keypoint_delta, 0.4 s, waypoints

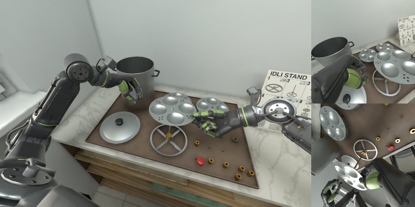R 138 351 311, -97 -4 23, -3 100 6, 0, tips 14 42 124, 20 53 125, 7 51 125, -10 43 56, -22 42 51. L -75 338 392, 46 87 -19, -39 1 -92, 12, tips 15 -33 124, 24 -60 125, 6 -60 125, -10 -40 66, -22 -39 59. Base. Camera 1438, 0 68 73, 100 0 0

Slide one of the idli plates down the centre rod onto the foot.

R498601500498540500505539499t498535479i500482491m497484490r500500500l501499501 L500500500499500496502500504t500500500i500500500m500500500r500500499l500500500 B500500500
